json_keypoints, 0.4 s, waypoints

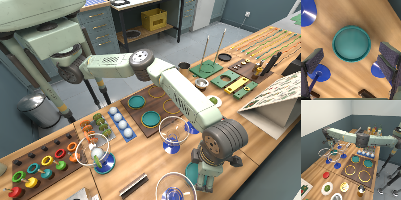R 894 23 64, 0 0 -100, 49 -87 0, 103. Base. Camera 872 -185 605, -46 49 -74, 76 64 -5
{"arm": {"points": [893.9, 23.3, 184.1, 863.4, 76.6, 64.1, 924.1, -30.2, 64.1]}, "base": [0.0, 0.0, 0.000]}

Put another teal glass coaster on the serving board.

{"arm": {"points": [894.8, 22.4, 151.5, 864.5, 75.7, 31.5, 925.2, -31.0, 31.5]}, "base": [-0.1, 0.2, 0.000]}
